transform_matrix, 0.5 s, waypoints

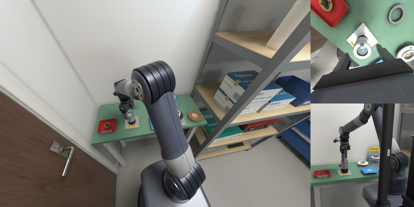R 504 181 123, 0 0 -100, 86 -51 0, 85. Base. Camera 18 132 692, 66 -19 -72, -28 -96 0
matrix: 0.506 0.863 -0.001 0.504 0.863 -0.506 0.002 0.181 0.001 -0.002 -1.000 0.123; gripper: 0.085
base: 0.000 0.000 0.000

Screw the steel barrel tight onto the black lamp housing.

matrix: 0.505 0.863 -0.002 0.504 0.863 -0.505 0.001 0.181 0.000 -0.003 -1.000 0.173; gripper: 0.100
